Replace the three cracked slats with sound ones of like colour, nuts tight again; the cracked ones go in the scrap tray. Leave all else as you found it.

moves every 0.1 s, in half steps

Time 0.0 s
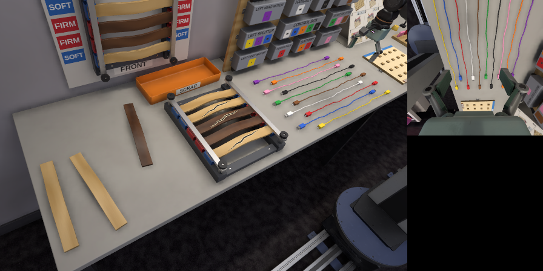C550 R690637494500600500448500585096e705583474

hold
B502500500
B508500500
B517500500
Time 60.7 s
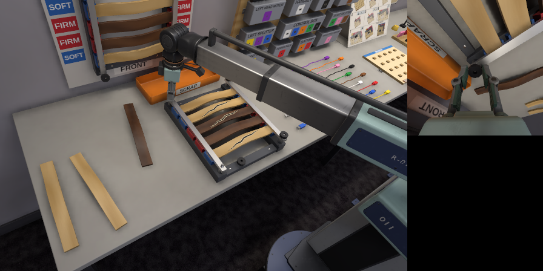C550 R498666434500600500500500400029e518608419

R500500498500390500500
R500500498500364500500
R500500498500356500500
R500500498500354500500
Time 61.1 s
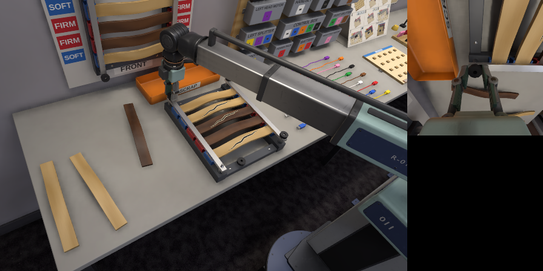C550 R498666434500600500567500426029e518608419

R500500498500354500500
R500500498500352500500
R500500498500352500500
R500500498500352500500
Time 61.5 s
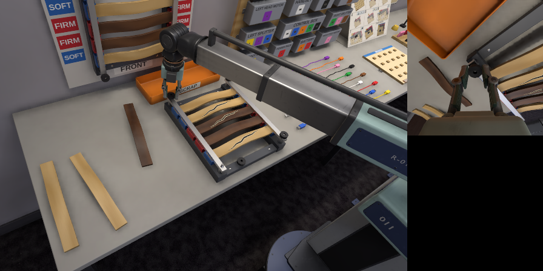C550 R498666434500600500600500507029e518608419

R500500498500354500500
R500500498500354500500
R500500498500354500500
R500500498500352500500
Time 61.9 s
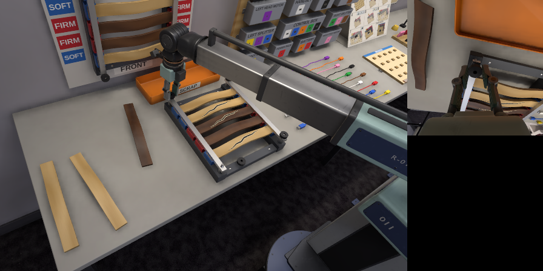C550 R497666434500600500566500575029e518608419

R500500498500352500500
R500500498500354500500
R500500498500354500500
R500500500500354500500
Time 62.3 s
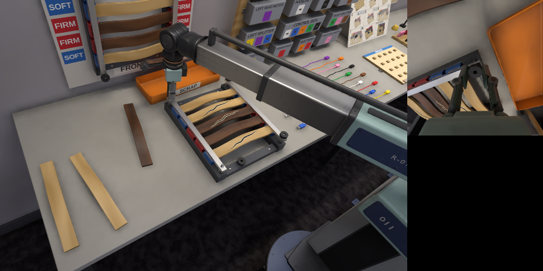C550 R497666434500600500472500596029e517607419

R500500500500352500500
R500500500500352500500
R500500500500354500500
R500500500500354500500
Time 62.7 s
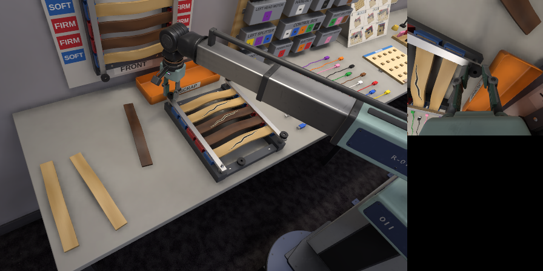C550 R498666434500600500412500547029e517607419

R500500500500354500500
R500500500500352500500
R500500500500360500500
R500500500500402500500
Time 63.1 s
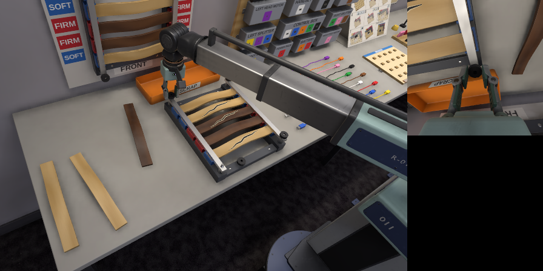C550 R498666434500600500408500461029e517607419

hold
hold
hold
hold
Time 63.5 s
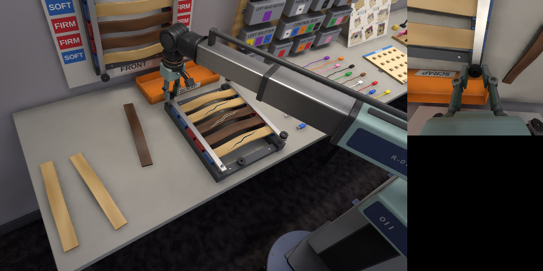C550 R498666434500600500425500434029e517607419

R500500500500506500510
R500500500500520500500
R500500500500558500500
R500500500500598500500
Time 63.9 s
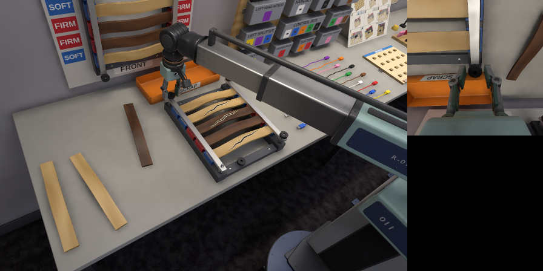C550 R498666434500600500413500451039e518607419

R500500500500626500500
R500500500500634500500
R500500500500638500500
R500500500500638500500
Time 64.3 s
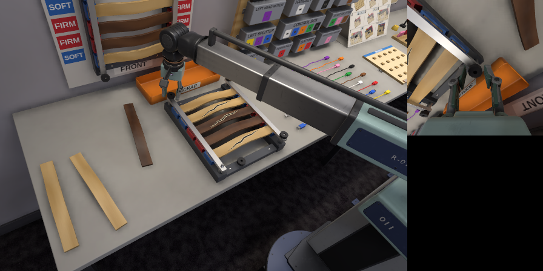C550 R498666434500600500405500530039e518607419

R500500500500638500500
R500500500500638500500
R500500500500638500500
R500500500500638500500
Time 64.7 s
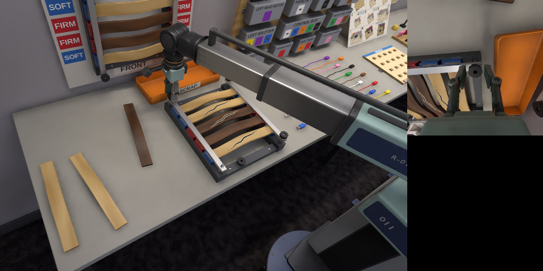C550 R498666434500600500450500587039e518607419

R500500500500638500500
R500500500500638500500
R500500500500638500500
R500500500500638500500
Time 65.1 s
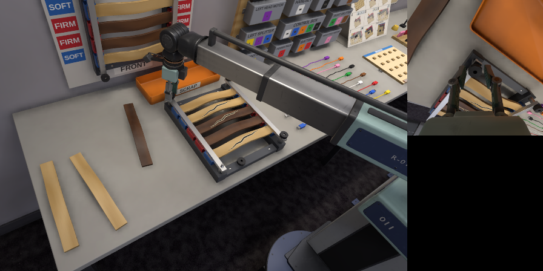C550 R498666434500600500542500591039e518607419

R500500500500638500500
R500500500500638500500
R500500500500638500500
R500500500500638500500
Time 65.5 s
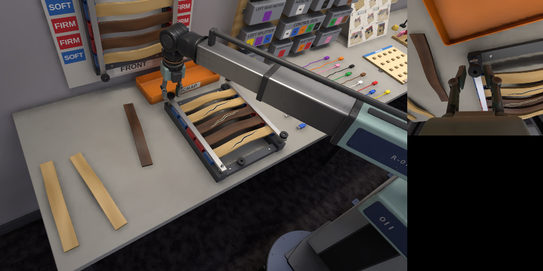C550 R498666434500600500596500529039e517607419

R500500500500638500500
R500500500500638500500
R500500500500638500500
R500500500500630500500
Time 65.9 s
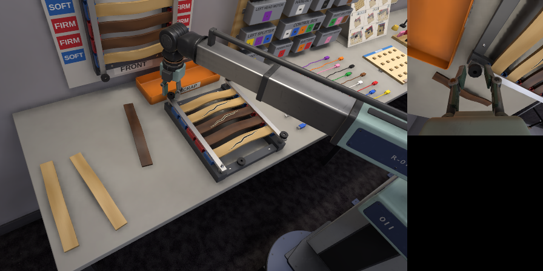C550 R498666434501600500585500448039e517607419

R500500500500590502500
R500500500500546502500
hold
hold
